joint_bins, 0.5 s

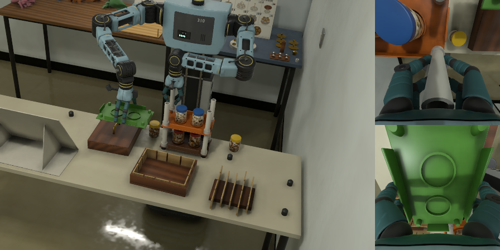R joints 85 41 -100 87 86 -76 -133, 522 -202 190, 1 0 -100, -100 0 -1, 112, tips 18 -77 124, 19 79 123, -19 79 123, -19 -78 123. L joints 71 16 -88 107 -108 92 2, 354 -24 202, 0 0 -100, 3 -100 0, 16, tips 18 17 131, 19 -16 131, -19 -6 128, -19 7 128. Torso joints 799. Base. Camera 2050 323 1247, -82 -13 -56, -21 97 9

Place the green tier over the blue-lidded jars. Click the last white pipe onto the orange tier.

128 128 128 128 128 128 128 255 128 129 128 128 129 128 128 128 128 128 128 128 128 128 127 129 127 128 129 3 128 128 128 128 128 128 128 128 128 128 128 128 128 128 128 128
